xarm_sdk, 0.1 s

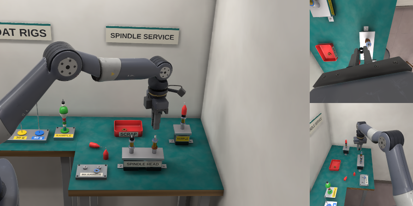R 671 79 172, -1 0 -100, -4 -100 0, 15. Base. Camera 186 -1042 921, 34 81 -48, 93 -36 6
arm.set_servo_cartesian([670.5, 79.5, 172.5, -179.9, 0.4, -2.6])
arm.set_gripper_position(117)
base.move(0.0, 0.0, 0.0)

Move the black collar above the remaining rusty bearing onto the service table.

arm.set_servo_cartesian([680.9, 120.3, 152.4, -179.9, 0.4, -2.6])
arm.set_gripper_position(0)
base.move(-0.1, 0.0, 0.0)
